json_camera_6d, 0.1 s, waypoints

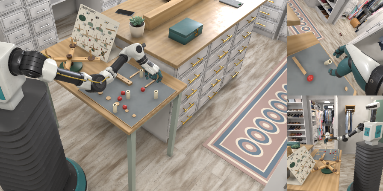R 54 -102 1768, -1 71 70, 95 22 -21, 52, tips 15 15 125, 23 82 126, 6 81 125, -10 40 65, -21 39 59. Base. Camera 2088, 2 -73 -69
{"arm": {"position": [0.054, -0.102, 1.768], "rotation": [0.307, -0.663, 0.683, 0.952, 0.222, -0.212], "gripper": 0.052, "thumb": [0.015, 0.015, 0.125], "index": [0.023, 0.082, 0.126], "middle": [0.006, 0.081, 0.125], "ring": [-0.010, 0.040, 0.065], "little": [-0.021, 0.039, 0.059]}, "base": [0.000, 0.000, 0.000]}

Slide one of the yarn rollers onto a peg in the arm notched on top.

{"arm": {"position": [0.070, -0.081, 1.770], "rotation": [0.234, -0.669, 0.705, 0.972, 0.174, -0.158], "gripper": 0.049, "thumb": [0.015, 0.015, 0.125], "index": [0.023, 0.077, 0.126], "middle": [0.006, 0.076, 0.126], "ring": [-0.010, 0.040, 0.067], "little": [-0.021, 0.039, 0.060]}, "base": [0.000, 0.000, -0.001]}
